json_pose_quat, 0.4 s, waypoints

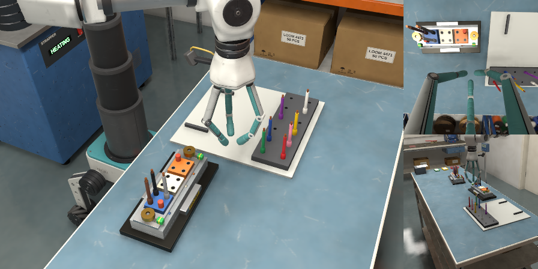R 595 -342 153, 0 0 -100, 46 89 0, 20, tips 0 -16 199, 14 8 200, -14 8 200. Base. Camera 868 -935 754, -37 64 -67, 89 46 -5
{"arm": {"position": [0.595, -0.342, 0.153], "rotation": [0.001, -0.236, -0.972, 0.001], "gripper": 0.020, "thumb": [0.000, -0.016, 0.199], "index": [0.014, 0.008, 0.200], "middle": [-0.014, 0.008, 0.200]}, "base": [0.000, 0.000, 0.000]}

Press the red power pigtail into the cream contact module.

{"arm": {"position": [0.665, -0.241, 0.129], "rotation": [-0.002, -0.243, -0.970, 0.002]}}
